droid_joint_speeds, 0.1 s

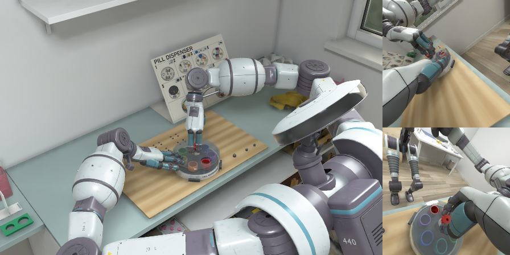R joints 128 38 -89 95 127 -81 -73, 675 -48 109, 0 -1 -100, -63 78 -1, 23, tips 23 35 153, 34 78 154, 9 80 154. L joints 107 54 -69 105 110 -71 -51, 683 155 52, 1 -5 -100, 10 99 -5, 35, tips 72 -128 92, 37 -177 119, 6 -190 125. Torso joints 277. Base. Camera -297 808 1147, 61 -52 -59, -65 -76 0

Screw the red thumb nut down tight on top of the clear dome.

[0.28, 0.42, -0.30, 0.59, -0.54, 1.16, 1.88, 0.93, 0.000, 0.000, 0.000, 0.000, 0.000, 0.000, 0.000, -0.001, -0.009, 0.03, 0.00, 0.02, 0.00, 0.02, -0.02, 0.01, 0.83, 0.000, 0.000, 0.000, 0.000, 0.000, 0.000, 0.000, 0.000, 0.000, -0.021, 0.000, 0.000, 0.00]
